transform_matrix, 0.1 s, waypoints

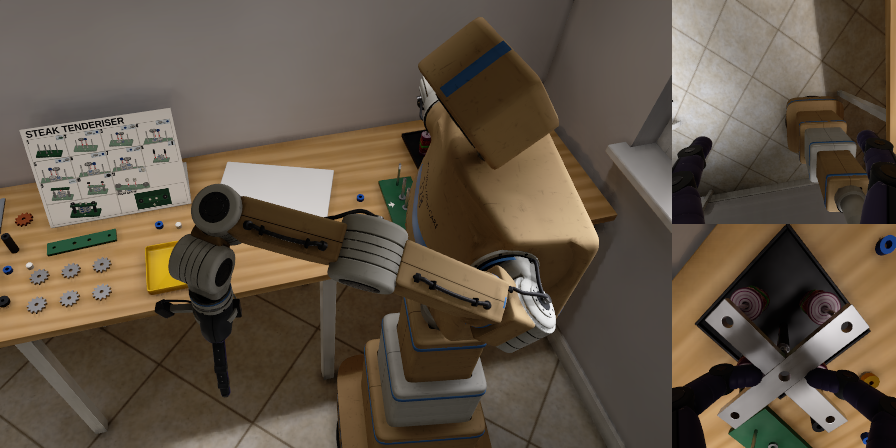R -135 -687 141, 0 1 -100, -82 57 0, 34, tips 0 -25 130, 0 25 130. L 482 256 489, 0 0 -100, 0 -100 0, 126, tips 0 75 146, 0 -74 147. Base. Camera 347 701 1336, -6 -63 -77, -100 8 1
right matrix: -0.570 -0.821 0.003 -0.135 -0.821 0.570 0.005 -0.687 -0.006 0.001 -1.000 0.141; gripper: 0.034; thumb: 0.000 -0.025 0.130; index: 0.000 0.025 0.130
left matrix: 1.000 -0.001 -0.003 0.482 -0.001 -1.000 0.001 0.256 -0.003 -0.001 -1.000 0.489; gripper: 0.126; thumb: 0.000 0.075 0.146; index: 0.000 -0.074 0.147
base: 0.000 0.000 0.000

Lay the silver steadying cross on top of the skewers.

right matrix: -0.571 -0.821 0.001 -0.137 -0.821 0.571 0.004 -0.690 -0.004 0.001 -1.000 0.137; gripper: 0.020; thumb: 0.000 -0.020 0.127; index: 0.000 0.017 0.127
left matrix: 1.000 -0.001 -0.002 0.481 -0.001 -1.000 0.000 0.256 -0.002 0.000 -1.000 0.489
base: 0.001 0.000 0.000
